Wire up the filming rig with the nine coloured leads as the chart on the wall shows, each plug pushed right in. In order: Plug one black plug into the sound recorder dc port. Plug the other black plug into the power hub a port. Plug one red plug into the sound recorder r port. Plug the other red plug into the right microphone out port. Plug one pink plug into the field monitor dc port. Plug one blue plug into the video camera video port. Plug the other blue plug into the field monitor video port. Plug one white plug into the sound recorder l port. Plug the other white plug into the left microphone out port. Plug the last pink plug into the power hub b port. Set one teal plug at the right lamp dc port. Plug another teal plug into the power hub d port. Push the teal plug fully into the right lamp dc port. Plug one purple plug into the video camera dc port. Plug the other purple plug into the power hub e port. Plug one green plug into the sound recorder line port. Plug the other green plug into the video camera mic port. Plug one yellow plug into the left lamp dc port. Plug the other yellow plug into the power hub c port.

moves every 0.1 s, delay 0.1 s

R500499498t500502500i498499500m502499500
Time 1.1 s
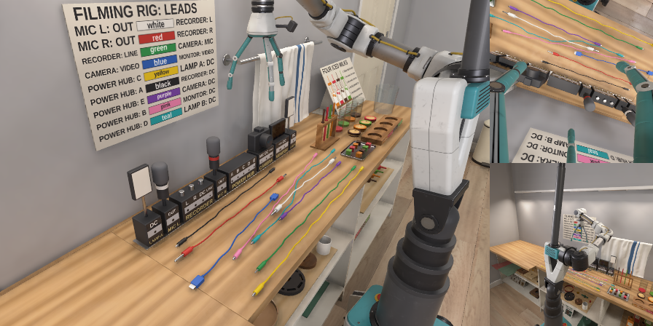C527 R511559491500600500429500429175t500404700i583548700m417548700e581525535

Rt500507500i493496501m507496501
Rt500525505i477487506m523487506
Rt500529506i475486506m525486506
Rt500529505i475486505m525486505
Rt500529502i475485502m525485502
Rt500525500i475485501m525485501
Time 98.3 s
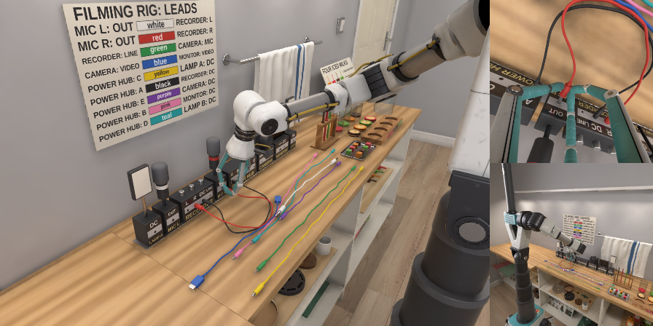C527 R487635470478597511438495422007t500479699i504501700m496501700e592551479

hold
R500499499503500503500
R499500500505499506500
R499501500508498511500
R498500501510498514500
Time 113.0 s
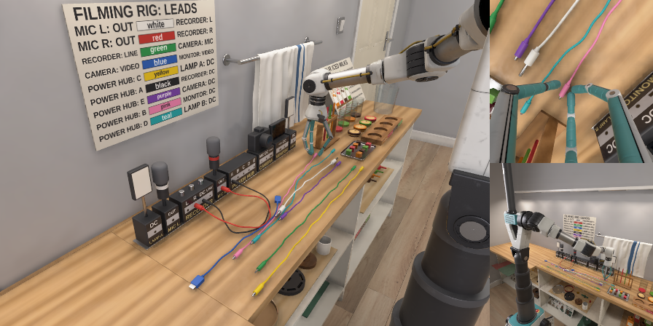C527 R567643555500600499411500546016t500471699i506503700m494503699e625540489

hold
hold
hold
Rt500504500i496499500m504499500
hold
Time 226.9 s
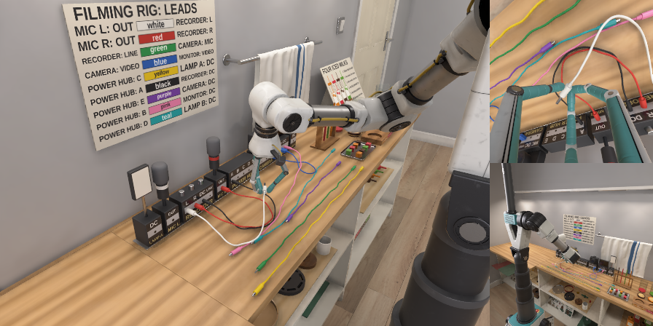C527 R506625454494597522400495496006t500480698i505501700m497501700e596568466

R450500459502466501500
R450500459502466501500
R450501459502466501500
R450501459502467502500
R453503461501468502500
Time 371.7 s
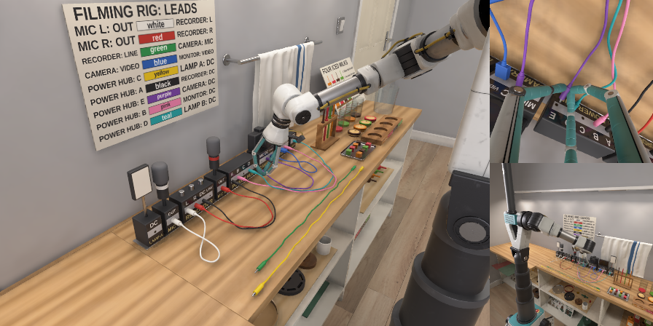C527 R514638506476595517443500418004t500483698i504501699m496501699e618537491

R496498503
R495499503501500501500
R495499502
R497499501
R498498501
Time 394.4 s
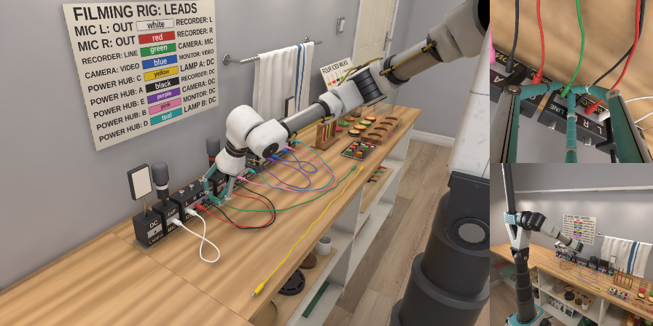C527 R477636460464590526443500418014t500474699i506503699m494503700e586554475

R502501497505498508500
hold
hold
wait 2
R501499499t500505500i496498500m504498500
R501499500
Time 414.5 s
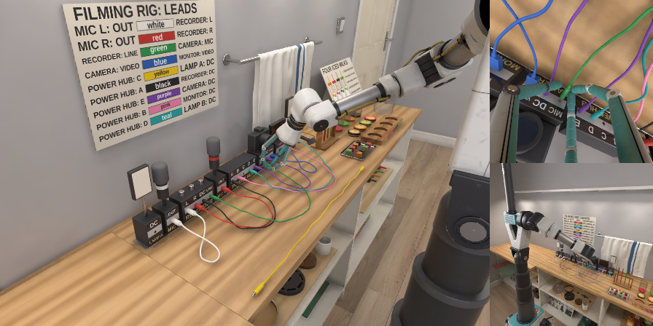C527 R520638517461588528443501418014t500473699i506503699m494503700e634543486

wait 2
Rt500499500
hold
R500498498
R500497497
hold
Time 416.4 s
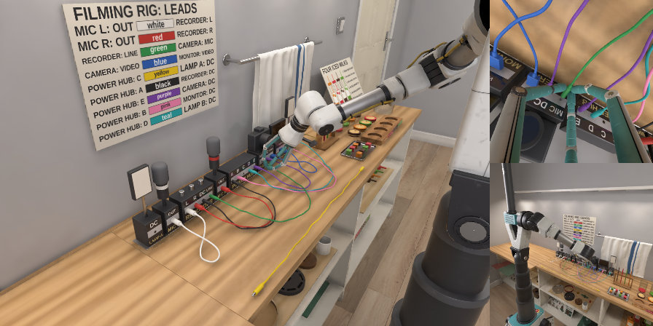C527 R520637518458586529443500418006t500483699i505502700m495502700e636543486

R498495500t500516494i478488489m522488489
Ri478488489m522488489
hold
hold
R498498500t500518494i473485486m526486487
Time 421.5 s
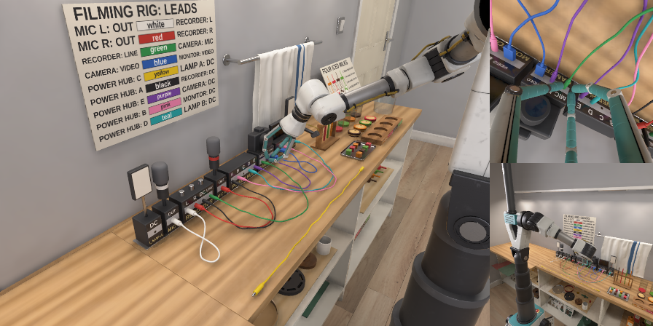C527 R522627515459586529443501418013t500477699i507503699m494503699e639538487

R500491446496477493500
R495496435496476492500
R492499429497476492500
R491500427498476492500
R490500427498475491500
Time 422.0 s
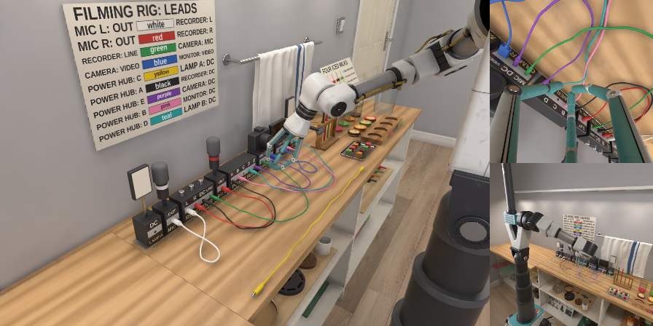C527 R522624489461591511473500404013t500476699i506503699m494503699e639535489

R491500426499475491500
R490500426500476491500
R490500426500476491500e460516497
R490500426501476491500e454516495
R490500426501476492500
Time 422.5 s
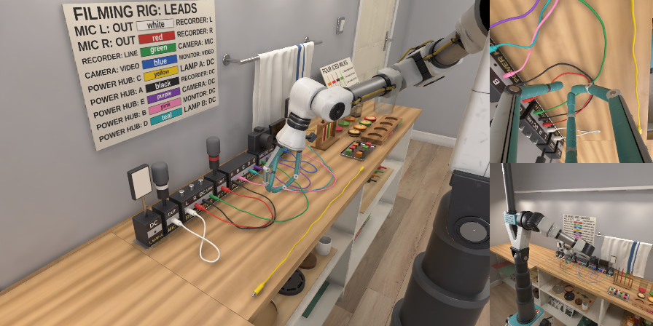C527 R518625452474596496515500401013t500476699i506503699m494503699e619544487

R490500425502476492500
R491500424503476492500
R490500425504475492500
R490501425504476493500
R490501425504476493500
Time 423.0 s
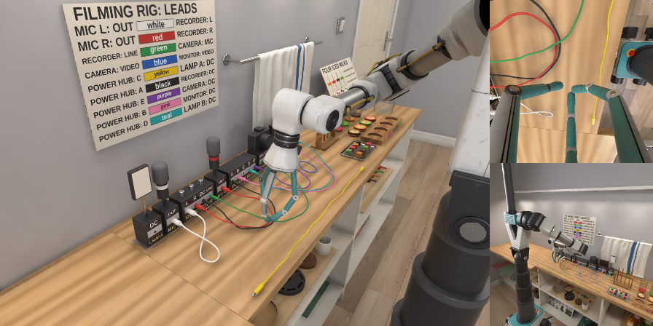C527 R515626421487599493548500412013t500476699i506503699m494503699e597551481

R492502427505477493500
R492507435505478494500
R494513445505481496500
R496515460504485497500
R498513473502490498500
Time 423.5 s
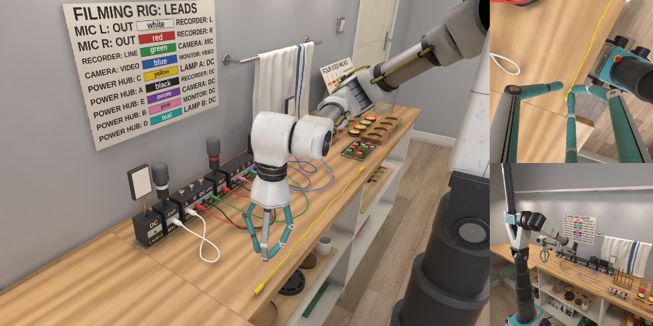C527 R511630389499600499577500437013t500476699i506503699m494503699e567557460

R499508486501495499500
hold
hold
hold
R500505499
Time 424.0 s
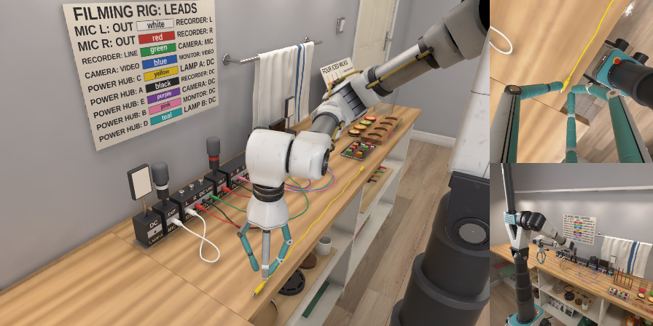C527 R511632384500600500581500442013t500476699i506503699m494503699e565558458

R500511499
R499518499
R499522498
R499522499
R500519498
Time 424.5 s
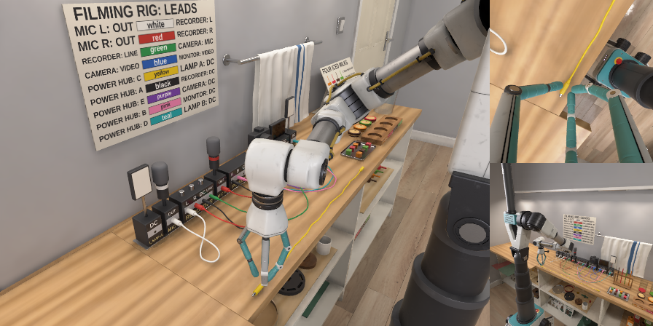C527 R511639384501600500581500442013t500476699i506503699m494503699e566561456

R500513499
R500509499
R500505499
Rt500500501i499500501
hold
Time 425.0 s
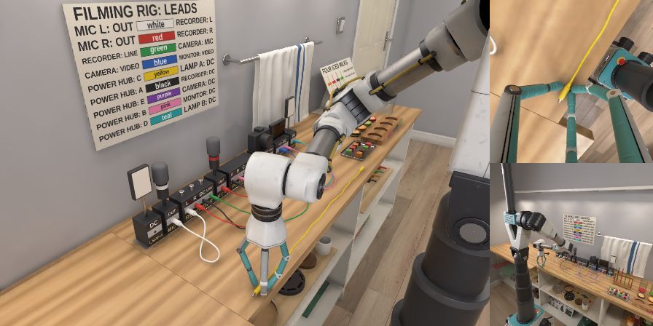C527 R511644384500600500581500442012t500476699i507503699m495503699e567562455

hold
Rt500499501
Rt500503500i498499500m501499500
Rt500505500i496498500m503498500
Rm504498500
Rt500505500
Rt500505500
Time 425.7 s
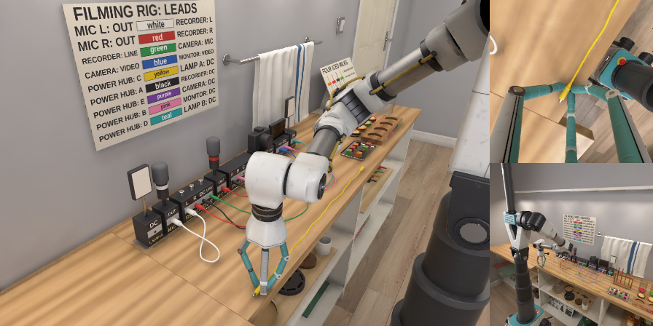C527 R510644384500600500581500442008t500480700i506502700m495502700e566562455

Rt500504499i495498498m505498498
R501503500t500510496i487494494m512493494
R501500499t500515494i480489490m520489490
R501495499t500515495i479489490m520488490
R501484499
R500475499
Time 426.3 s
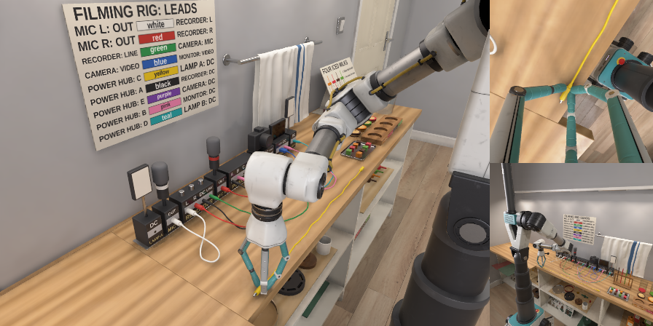C527 R511642384500600500581500442004t500483698i504502699m496502699e566561456

R500473499t500514495
R500477499
R500485499
hold
hold
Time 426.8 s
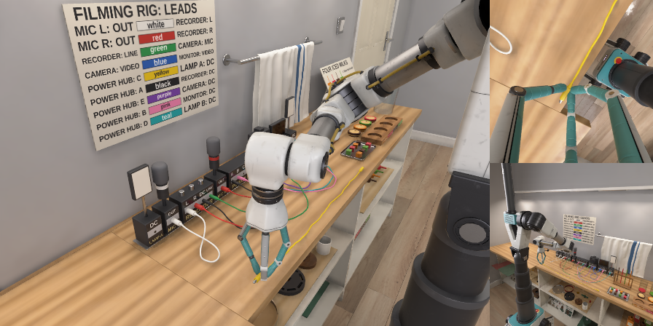C527 R510634384500600500581500442004t500484698i504502699m496502699e565559457

hold
R497493500500502500500
R493486503499506501500
R486478506498512502500
R479475510498517502500
R469480514497526503500
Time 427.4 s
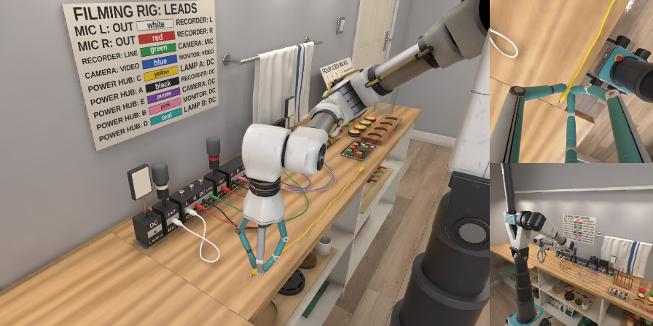C527 R507628386499600498575500434004t500484698i504502699m496502699e564557459

R459489519496535505500
R452497522496541507500
R449501524497544508500
R447502524498545509500
R447503523499546510500
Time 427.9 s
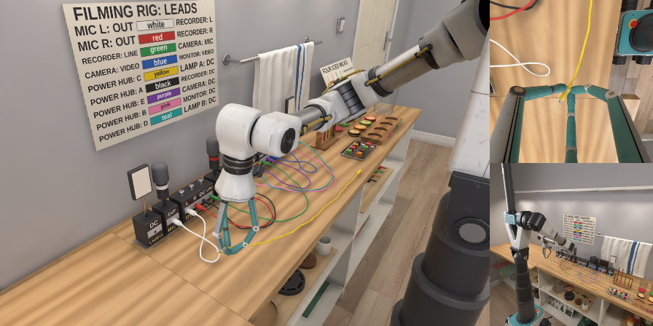C527 R486625395488599496527500404004t500484698i504502699m496502699e564560456

R446503523501546510500
R448504522502545510500
R451507520503539509500
R457512517504532507500
R464518514503524505500
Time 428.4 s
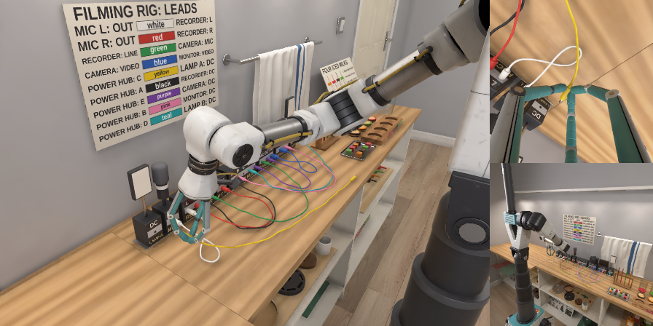C527 R464627406477597508464500407004t500484698i504502699m496502699e559563446

R470521512503516504500
R476520511502509503500
R481517511501504502500
R486512509
R491508507
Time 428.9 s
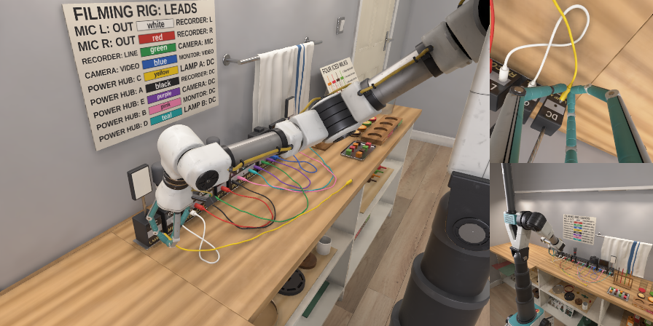C527 R450636414476596517442500419004t500484698i504502699m496502699e551562435

R495504503
R498501500
hold
hold
R499498500501501501500
R497498501
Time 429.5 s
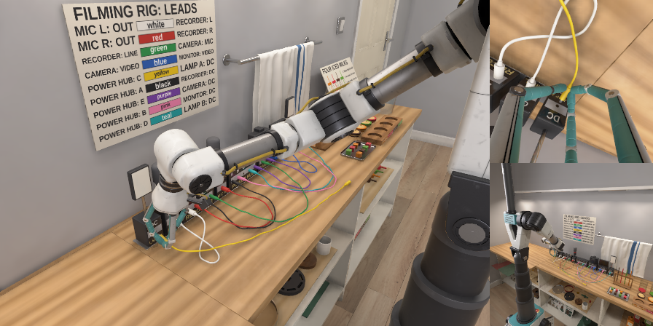C527 R448638415476595517442500418004t500484698i504502699m496502699e551562434

R495498501501501501500
R495498502501501501500
R496498502
R497499501
R497499500
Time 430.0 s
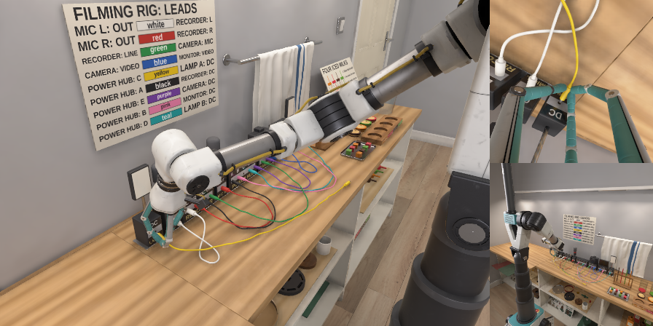C527 R446638416475595519441500419004t500484698i504502699m496502699e550561433

R498499500
hold
hold
R500498499
R500497499
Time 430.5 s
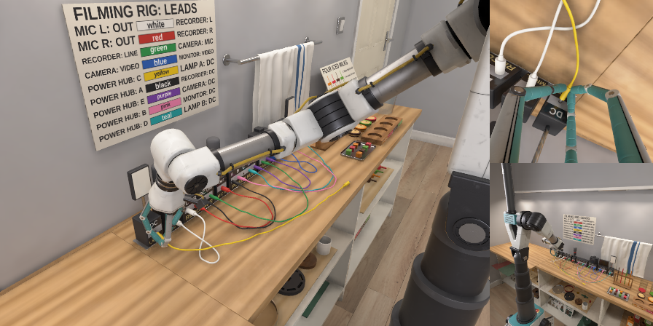C527 R445638417475595519441500419004t500484698i504502699m496502699e550561433

R499496499
R499495499501499501500
R499495500
R499495500501500502500
R499496500
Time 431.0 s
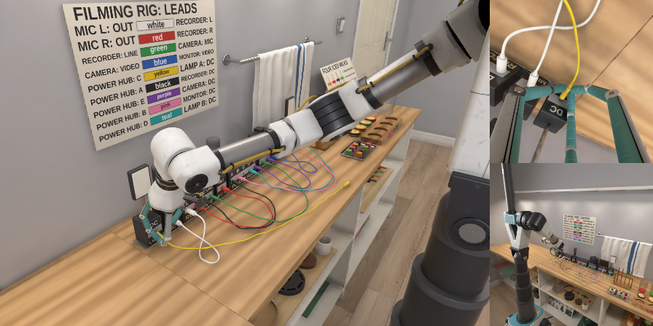C527 R445637417474595519441500419004t500484698i504502699m497501699e550561434

R499497500501500501500
R499497500
hold
R499498500
hold
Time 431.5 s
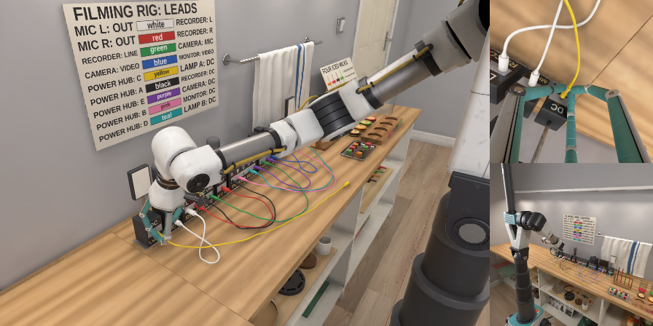C527 R445636417473594520441500419004t500484698i504502699m497501699e550561434

hold
Rt500494500i501501501m498502501
Rt500495499
Rt500495499m498502501
Rt500494500i500501500
Rt500496502
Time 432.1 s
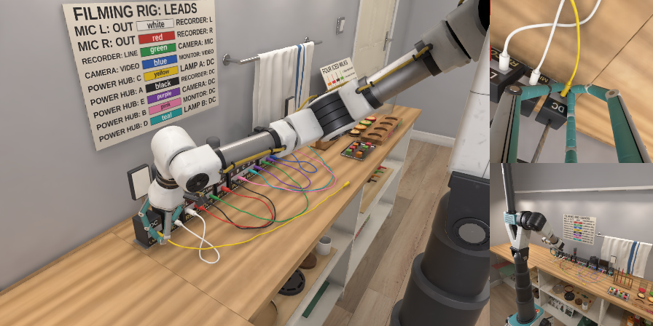C527 R444636417473594520441500419010t500479697i506503700m494503700e550561434

Rt500497502
hold
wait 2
R501500498501499501500
R501500497502499503500
R503502497505497507500t500499501
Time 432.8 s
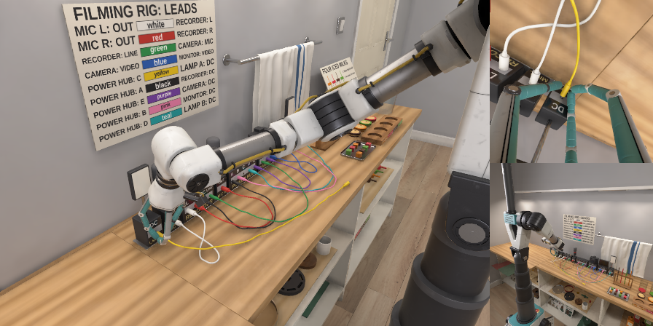C527 R444636417472594520442500419014t500474699i506503700m494503700e551561434

R505503496508495511500
R506503496508495511500
R505502496506496509500
R502500497503497506500
hold
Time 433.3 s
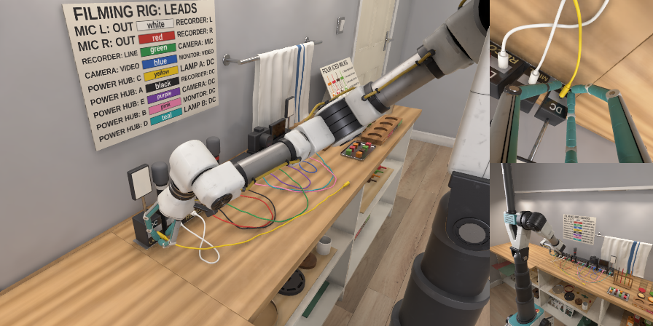C527 R445637416458587527447500415014t500473700i506503700m494503700e557566438

hold
hold
R501499500t500506500i496498500m504498500
hold
R501499501t500507500
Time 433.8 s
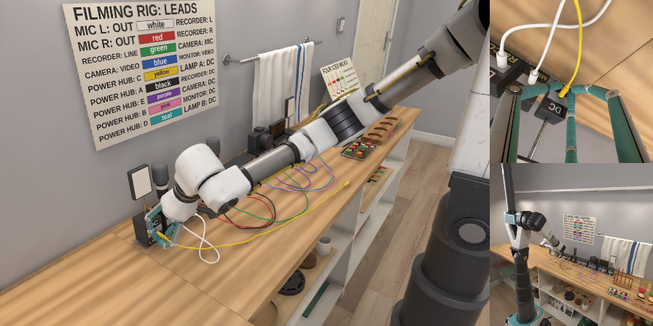C527 R445637416456586527448500415010t500478700i505502700m495502700e558566438

R501499501t500506499m503499499
Rt500507499
R501499500i492496497m508496497
R501498499501502500500t500510497i484491493m515491493
R500497499501504500500t500516494i477487488m523487488
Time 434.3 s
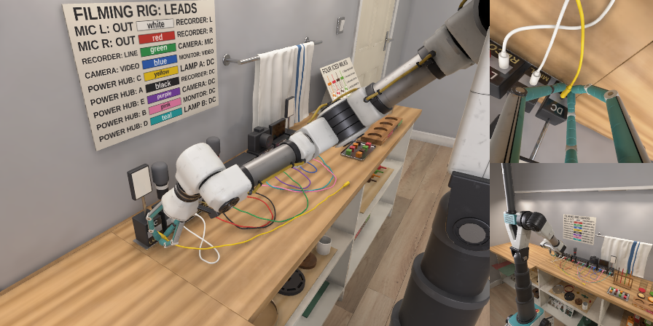C527 R446637417456586527447500415006t500482700i505502701m496502700e558566438

R498496498500505500500i476487488m523487488
R497496498500506500500t500517494i476487488m523487488
R497496498
R497497500
hold
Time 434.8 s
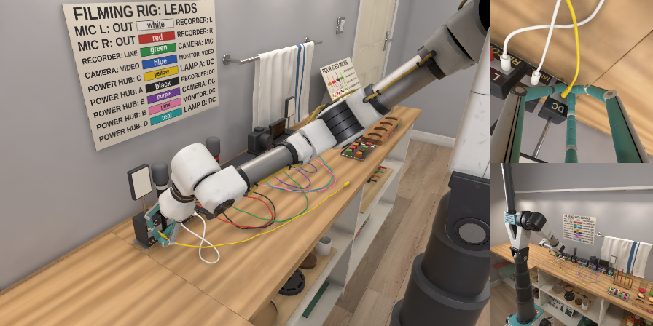C527 R445636417459586530441500419004t500484699i504501700m497502700e556566435

hold
hold
R497498500t500524490i466482480m533481481
R497498501t500531487i459477474m540477475
R496498502t500531487i458477473m540476474
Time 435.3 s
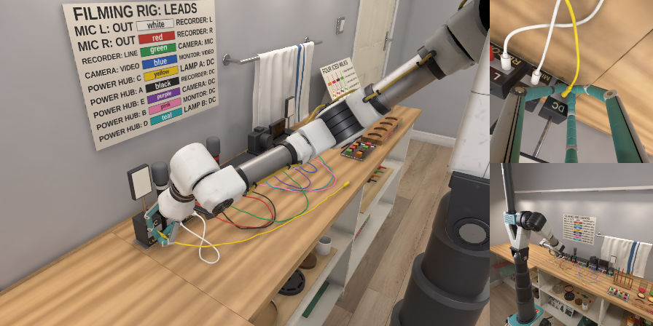C527 R445636417459586530441500419003t500485698i505501700m498502700e556566435

R495498502
R493498503m540476474
R493497503
R493497503
R493498503
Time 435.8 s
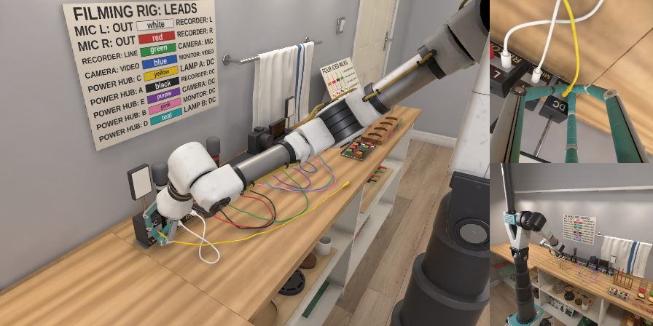C527 R444635418459586530441500419003t500485698i505501700m499502699e555565435

hold
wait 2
R497498501t500525491i463481479m532480480
Rt500521493i468484483m527483484
R499499500t500518494i471486485m524485487
R500499499t500515495i474487487m521487489
